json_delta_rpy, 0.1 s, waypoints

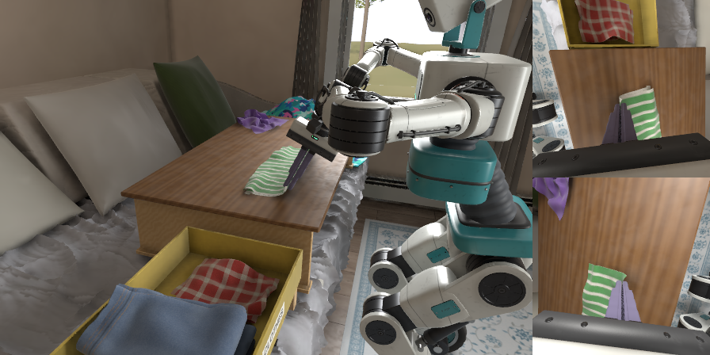R 435 -169 792, 42 1 -91, -91 -2 -42, 2. L 426 194 792, 41 0 -91, 91 2 41, 2. Base. Camera 193 1060 1184, 30 -87 -39, -94 -33 2

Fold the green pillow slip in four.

{"right": {"position": {"x": -14.4, "y": -1.3, "z": -9.7}, "rotation": {"roll": -0.1, "pitch": -1.9, "yaw": 0.0}, "grip": 0.00}, "left": {"position": {"x": -14.4, "y": 0.4, "z": -9.9}, "rotation": {"roll": 0.0, "pitch": -2.1, "yaw": 0.2}, "grip": 0.00}, "base": {"forward": 0.0, "left": -0.1, "turn_left": -0.1}}
